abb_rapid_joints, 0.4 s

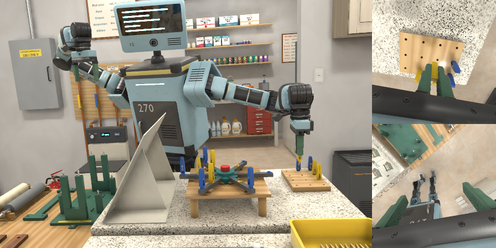R joints 143 43 -90 109 -51 106 -108, 325 -191 1317, 0 0 -100, 0 -100 0, 110. L joints -43 59 71 97 73 -104 -91, 170 694 1011, 1 0 -100, -93 -37 -1, 11. Torso joints 504. Base. Camera 1293 885 1336, -85 -50 -18, -50 86 -6
T_ROB_R: MoveAbsJ [142.9,43.2,-89.8,109.0,-50.7,106.2,-108.4], vmax, fine, tool0;
T_ROB_R: g_MoveTo 110.0;
T_ROB_L: MoveAbsJ [-42.6,58.9,70.6,97.4,73.3,-104.1,-91.1], vmax, fine, tool0;
T_ROB_L: g_MoveTo 11.4;
Set_torso [503.6];
Set_base [0.0,0.0,0.0];

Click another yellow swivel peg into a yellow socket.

T_ROB_R: MoveAbsJ [142.8,43.2,-89.8,109.1,-50.8,106.1,-108.5], vmax, fine, tool0;
T_ROB_L: MoveAbsJ [-42.2,74.3,64.1,95.2,81.2,-100.2,-96.7], vmax, fine, tool0;
T_ROB_L: g_MoveTo 0.4;
Set_base [0.1,-0.1,0.0];
